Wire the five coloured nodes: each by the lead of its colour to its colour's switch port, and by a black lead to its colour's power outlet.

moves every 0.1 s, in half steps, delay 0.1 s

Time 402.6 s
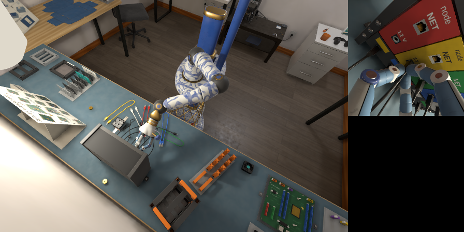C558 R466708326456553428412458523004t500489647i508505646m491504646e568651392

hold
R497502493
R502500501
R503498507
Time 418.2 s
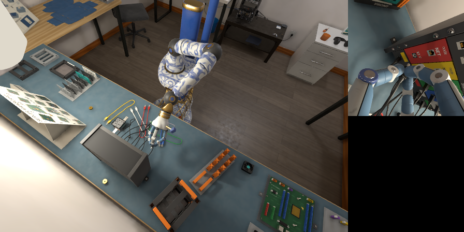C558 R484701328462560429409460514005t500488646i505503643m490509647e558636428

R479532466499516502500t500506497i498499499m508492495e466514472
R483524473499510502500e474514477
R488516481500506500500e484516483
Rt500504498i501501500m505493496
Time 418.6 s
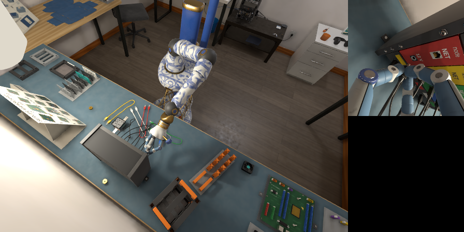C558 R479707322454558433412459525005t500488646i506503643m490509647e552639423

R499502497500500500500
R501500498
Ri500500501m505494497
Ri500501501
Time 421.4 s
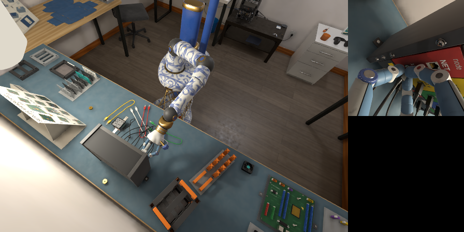C558 R476707317451557434413459529005t500489645i505503643m490509646e551645420

Rt500513493i491493494m518489489e488494497
Rm519489488e480486497
R494504494t500510495i493495495m514492492e480484497
R498502496t500503499i498498499m504497498e488488500
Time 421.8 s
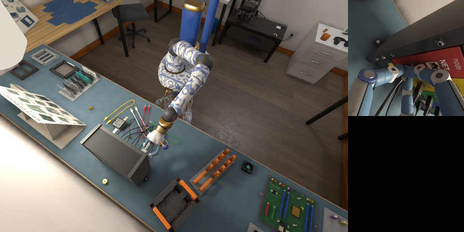C558 R476707317451557434413459529005t500489645i505504643m490509646e549642420

R500500500t500499500i501500500m499500500
R501500503t500498500i501501500m499500500
R498508508t500498500i502501500m498500500
R491520518501496498500t500498500i503502500
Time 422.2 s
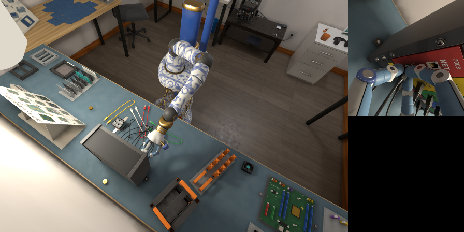C558 R476708317451557434413459529009t500487645i506504643m488510647e548640420

R502508520499492502500t500496499i504502500m496501499
R506502518497490505500t500497499i500503499
R513498510495488504500m498501500e411448516
R510496504494490501500e440470510
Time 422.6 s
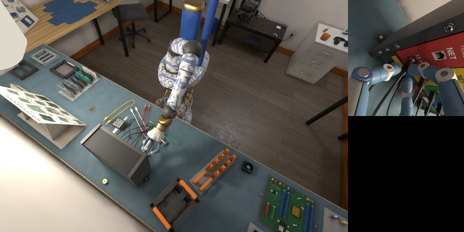C558 R477709321454554430413457524017t500483645i510507643m485511646e527624423

R503496499t500499501i502501502m499500501
Ri504502503m499499500
Rt500500501i504501503m501497500
Rt500503501i500499502m503496500
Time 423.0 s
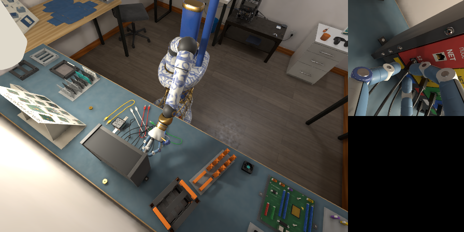C558 R478709321455553428412458523020t500482646i514508645m484510646e525623424

hold
Rt500504500i497498500m504497500
Rt500505500i496498500m504498500
Ri496498500m504498500
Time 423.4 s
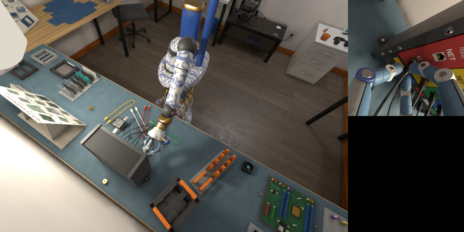C558 R477709321455553428412458523011t500487646i512507646m488507647e525623424

Rt500504500i496498500m501500500
Rt500505500i496498500
Ri501500500
Rt500503498i495497497m507496497
Rt500506496i492495495m510494495
Rt500505497
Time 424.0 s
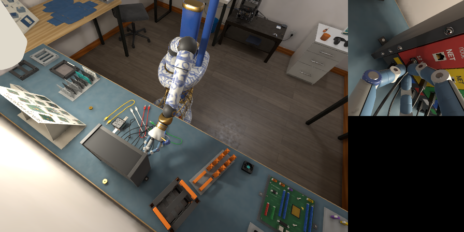C558 R478709321455553428412458523006t500491647i509505646m489506647e525623424

hold
Rt500506497i491495495m509495495
Rt500507497i490494495m511494495
R500498500t500505497i492496496m509495496
R500496500
R498492499t500506497i491495496m509495495
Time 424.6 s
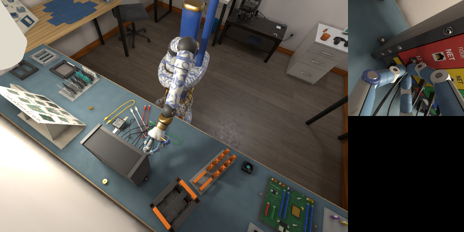C558 R478708321455553428412458523005t500490646i508505646m490506647e525622424

R496494495t500508497i491495495m510494495
R495498492t500508496i490495494m511494493
R494502491t500507497i493496496m509495495
R491502488t500506497i494497497m508496496
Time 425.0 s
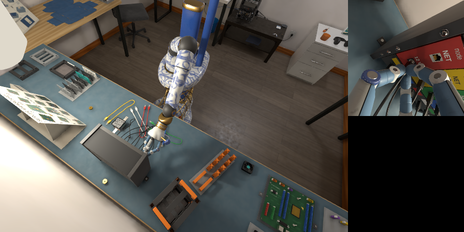C558 R478708320456553428412458523003t500491646i507504646m490505647e525623424

R489502487
R488502485
R486504484
R486504484m509497496
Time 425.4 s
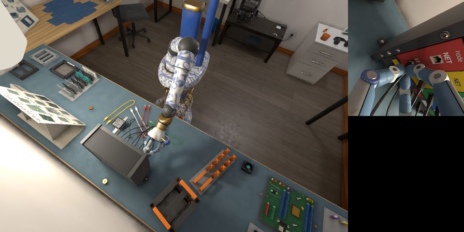C558 R477708319456553428412458523004t500490647i506504646m489504647e525624423

hold
hold
R488504488
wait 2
R493502496
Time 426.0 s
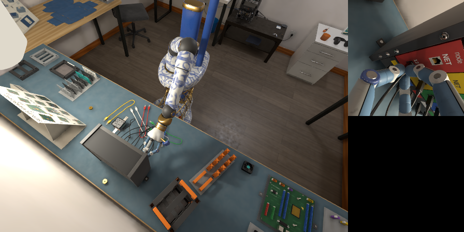C558 R477708319456553428412458523004t500490647i506503645m489504646e525624423

R498500503
R500500507
R503500511
R504500509i494496496m510495495
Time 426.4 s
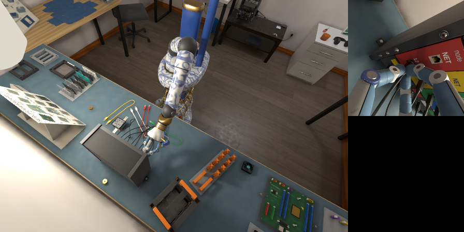C558 R477708320455553428412458523004t500490647i507504646m490505647e525623424

Rt500507496i493496495m510494494
Rt500508496i492495495m511493494
Rt500509496i491495495m512493493
Rt500505498i495497498m508495496
R502500501t500506497i494496496m508494495
R499500497i495496497
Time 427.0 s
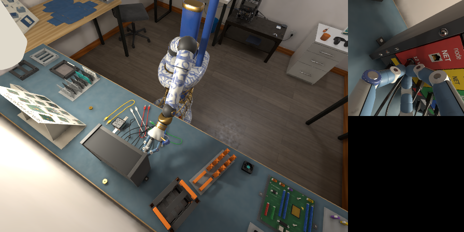C558 R477707320455553428412458523002t500491647i506504646m491506647e525622424

Rt500506497m508494495
Rt500507497i494496497m509494495
Rt500508496i493495496m511493494
Ri492495495m512492493
Rt500509495i491494494m513491492
R498502496t500510494i489493493m514491491
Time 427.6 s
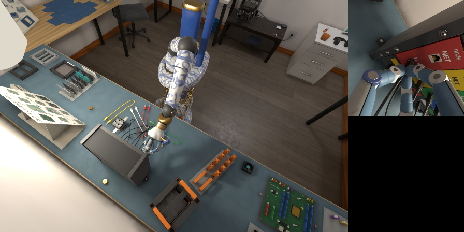C558 R477707320455553428412458523002t500491647i505504645m491506647e525622424

R495502492t500511494
R495502490t500512494i488492492m516490490
R491504488t500513493i487492491m517490489
R491504485t500511494i490494493m515491490
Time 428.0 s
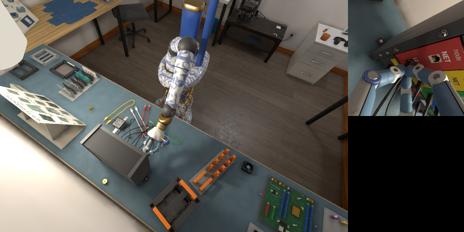C558 R477707320455553428412458523000t500491646i504503645m490505647e525623424

R490504482t500507497i495497498m510495495
R486506480t500505497i497498498m509495495
R485506479
R485506479
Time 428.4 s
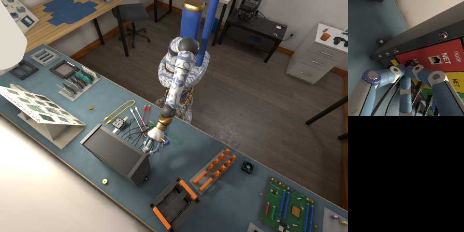C558 R477707319456554428412458523001t500491646i503503644m489505647e525624423

hold
hold
R493504493
R499502502
R502502508
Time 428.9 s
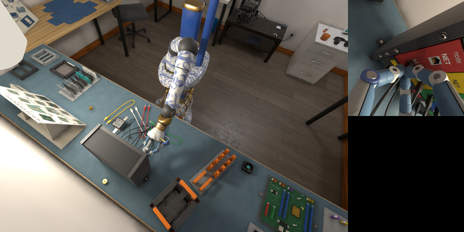C558 R477707319456554428412458523002t500491646i504503644m489505647e525623424

R504500509
hold
R503500507t500507497i494497497m510493494
Rt500508497i494496497m511493494
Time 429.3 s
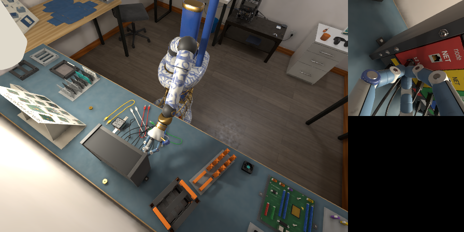C558 R477707320455553428412458523000t500492646i504502644m491506647e525622424

Rt500506498i496497498m509494495
R500500500t500504498i496498498m507494496
R498500496
R496500495
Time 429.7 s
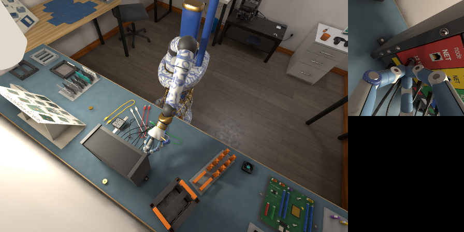C558 R477707321455553428412458523000t500492646i504503645m492506647e525622424

R496500495
hold
hold
R495502492
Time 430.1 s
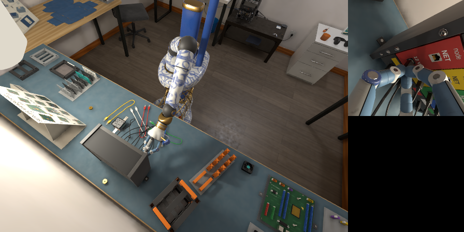C558 R477707320456553428412458523000t500492646i504503645m492505646e525622424

R493502489
R491502488
R491502485t500505498
R489504484
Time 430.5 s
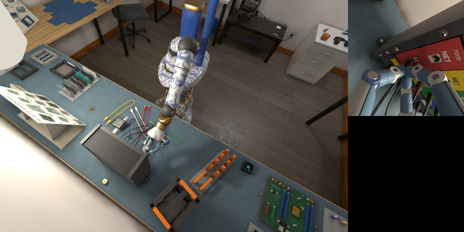C558 R477707320456554428412458523000t500492646i503502644m491505646e525623424

R486504480
R486506477
R483506473
R483506471
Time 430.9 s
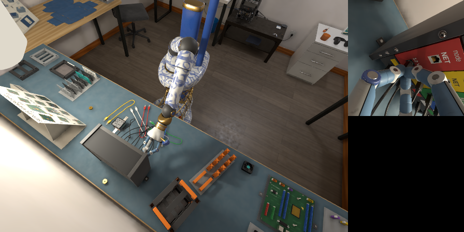C558 R477707319456554428412458522000t500491646i502502644m490505646e525624423

R479506469
hold
R480508471
hold
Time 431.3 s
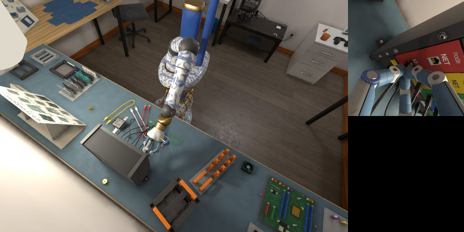C558 R477707319456554428412458522000t500491646i501502643m488504647e526624423

hold
R489506487
R497504501
R500504507
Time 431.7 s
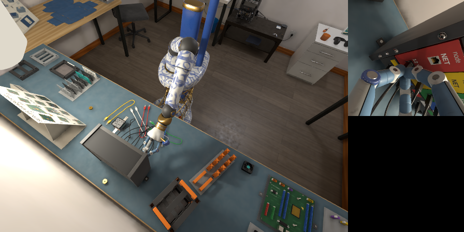C558 R477707320456554428412458523000t500491646i502503644m490505647e525623424

R502502508
R501502506
hold
hold
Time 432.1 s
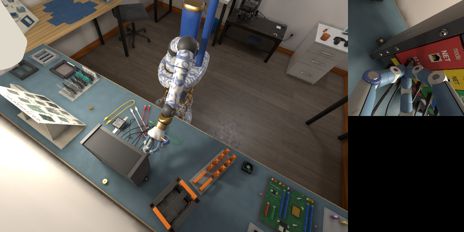C558 R477707320455553428412458523000t500491647i503503644m491506647e524622424

R501502503
Ri497497498
R501500503t500501498i501500499m503497497
R502496504t500494499i509504501m496502499
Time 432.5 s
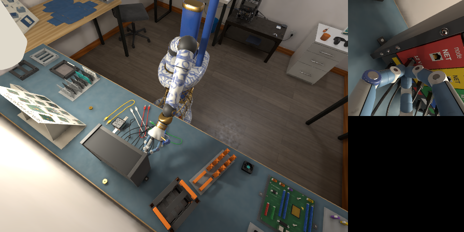C558 R478708321455553428412458523000t500491646i504503644m492505647e525622425

R505490510t500489500i513507502m491505500
R511484521t500490501i512506503m491505501
R520472536
R527460547
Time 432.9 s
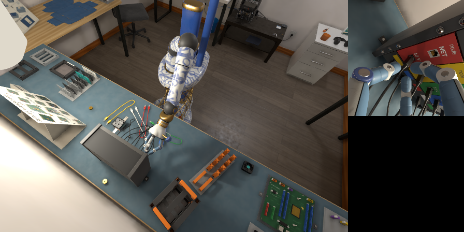C558 R480704325456553428412458523023t500480647i517509647m483510647e526617428

R533448553i501501500
R530442554
R527446544
R521452534
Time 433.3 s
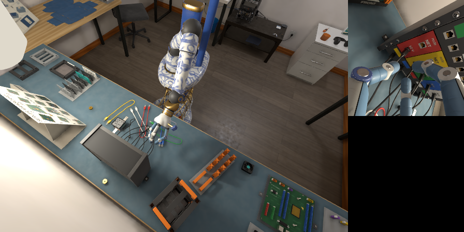C558 R487693336456553428412458523025t500480647i517510647m482510647e529607440

R514464520
R508474514
R503486507
hold
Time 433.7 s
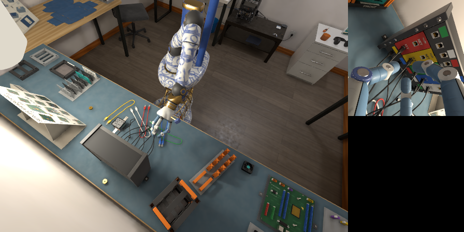C558 R489687339456553428412458523025t500480647i517510647m482510647e531603445

hold
hold
B500501500
B501506500
B501512500
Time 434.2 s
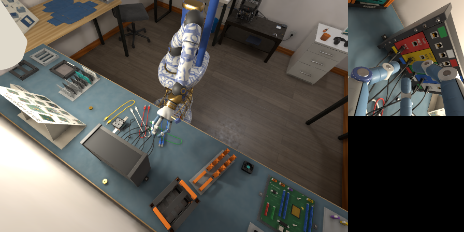C558 R489687339456553428412458523025t500480647i517510647m482510647e532603445

B502519500
B503525500
B504531500
B504536500
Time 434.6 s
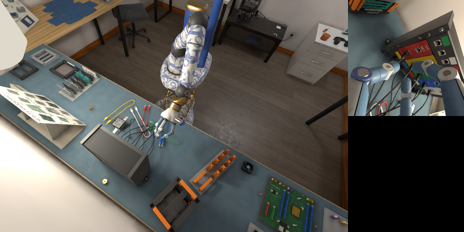C558 R496687334456553428412458523025t500480647i517510647m482510647e540603439

B504540500
B505545500
B506549500
B506552500
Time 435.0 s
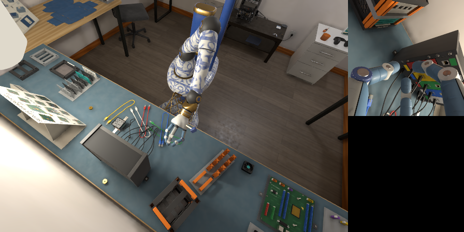C558 R511687325456553428412458523025t500480647i517510647m482510647e556603429

B506554500
B506556500
B506557500
B506557500
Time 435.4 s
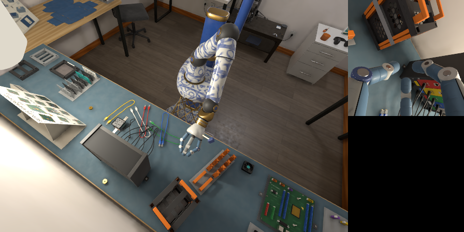C558 R530688312456553428412458523025t500480647i517510647m482510647e575603416

B506557500
B506555500
B506553500
B506550500
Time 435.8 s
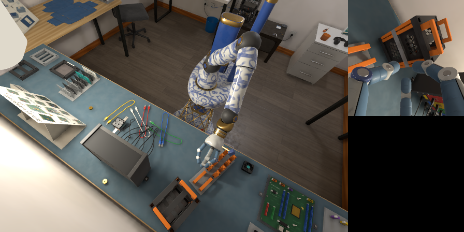C558 R550688299456553428412458523025t500480647i517510647m482510647e595603403

B505546500
B504542500
B504538500
B504534500
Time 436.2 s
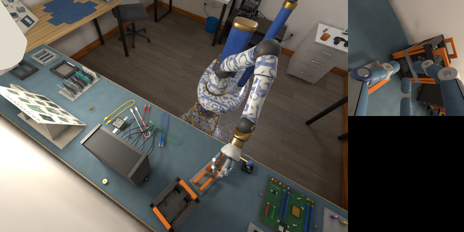C558 R566688288456553428412458523025t500480647i517510647m482510647e610603393

B503528500
B502521500
B502515500
B501509500
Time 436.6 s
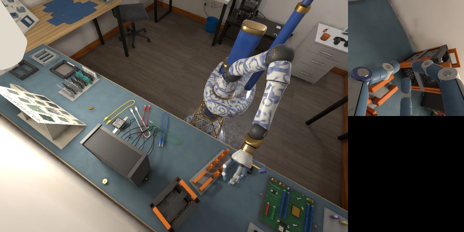C558 R576688282456553428412458523025t500480647i517510647m482510647e618603388

hold
hold
hold
R500500500
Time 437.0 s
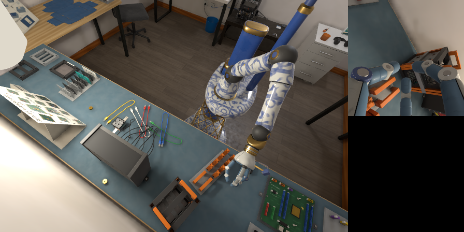C558 R577687281456553428412458523025t500480647i517510647m482510647e619603388

hold
hold
hold
R499494513499502497500
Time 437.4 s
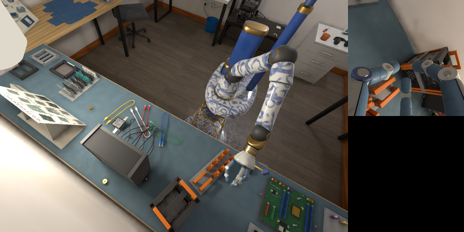C558 R577688281456553428412458523025t500480647i517510647m482510647e619603388

R493486531500502496500
R480480549499506490500
R464480562498510485500
R453480570497516470500
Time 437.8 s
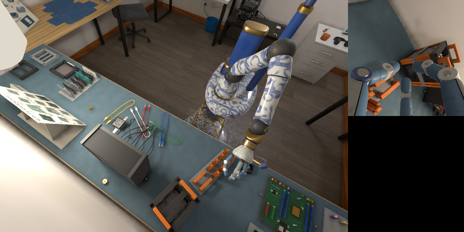C558 R573684291456556429411465527025t500480647i517510647m482510647e615598396

R446480573494522456500
R442484575491526450500
R440488576490528447500
R438490575492530448500e479484553
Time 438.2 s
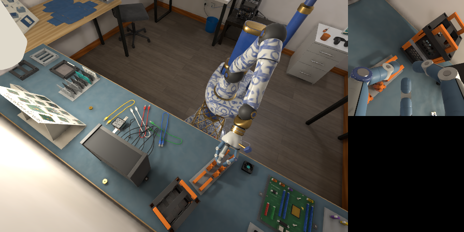C558 R562681307465565432410497544025t500480647i517510647m482510647e606591409

R436492574492532448500e499490539
R436496574493536451500
R432498576495538455500
R429500578498540457500
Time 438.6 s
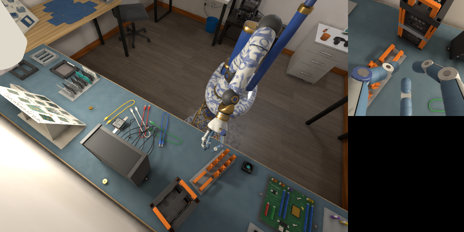C558 R549680323474572436429531564025t500480647i517510647m482510647e604589418

R427502577500542458500
R425506576503544457500
R424510575504546458500
R424514575507548462500
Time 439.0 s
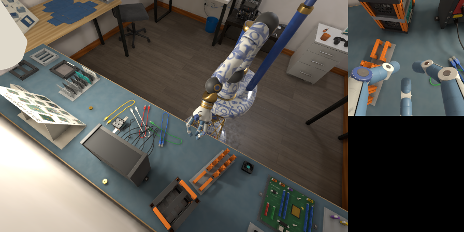C558 R534681340479580444465547581025t500480647i517510647m482510647e602589418

R423516572510548464500e501518426
R423520572514548466500e492528406
R421524571517548468500e477540399
R422528570521548470500
